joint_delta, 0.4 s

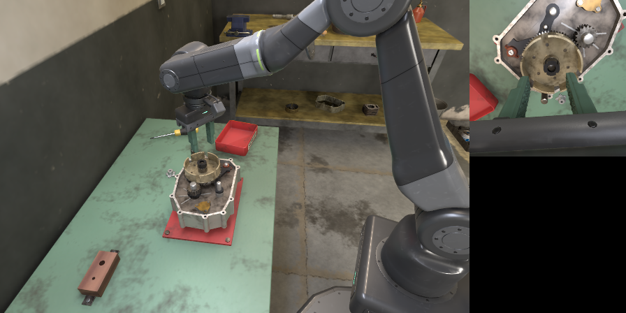R joints -3 40 69 0 71 24, 628 -36 217, 0 0 -100, 35 93 -1, 44. Torso joints 448. Camera 278 477 676, 34 -69 -64, -90 -43 -1

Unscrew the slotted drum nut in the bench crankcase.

R496507489502501505500
